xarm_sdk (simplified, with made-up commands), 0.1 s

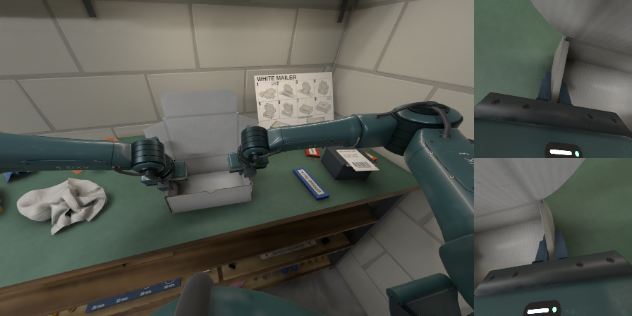R 513 -121 873, 50 -1 -87, -1 -100 1, 8. L 513 109 864, 49 -1 -87, -1 -100 0, 9. Base. Camera 114 -17 1245, 78 -16 -61, -20 -98 0
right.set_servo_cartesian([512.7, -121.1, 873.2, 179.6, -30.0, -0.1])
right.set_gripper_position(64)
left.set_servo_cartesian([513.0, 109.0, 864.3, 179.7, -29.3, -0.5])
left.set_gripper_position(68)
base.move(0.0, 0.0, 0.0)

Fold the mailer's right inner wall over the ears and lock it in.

right.set_servo_cartesian([512.8, -121.2, 872.2, 179.4, -29.9, 0.0])
right.set_gripper_position(0)
left.set_servo_cartesian([513.4, 108.7, 863.8, 179.4, -29.9, -0.6])
left.set_gripper_position(0)
